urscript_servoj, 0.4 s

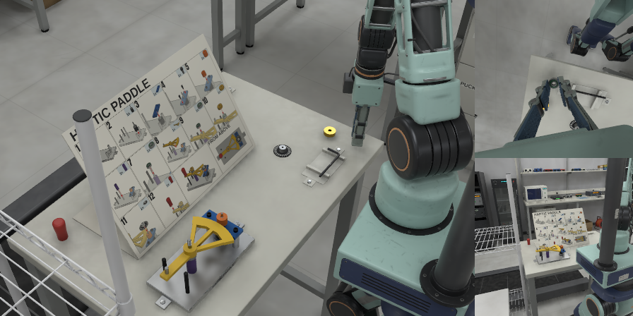R joints 44 26 -12 133 14 22 -91, 232 -282 50, 0 0 -100, -41 91 0, 21. Torso joints 378. Base. Camera -88 796 1008, 38 -62 -69, -86 -52 0
servoj([0.7614, 0.4527, -0.2045, 2.3231, 0.2401, 0.3786, -1.5881])
rq_move(216)
set_torso([0.378])
set_base([0.000, 0.000, 0.0000])

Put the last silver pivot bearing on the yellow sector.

servoj([0.4614, 0.3069, -0.2605, 2.3835, 0.1681, 0.4648, -1.2807])
rq_move(255)
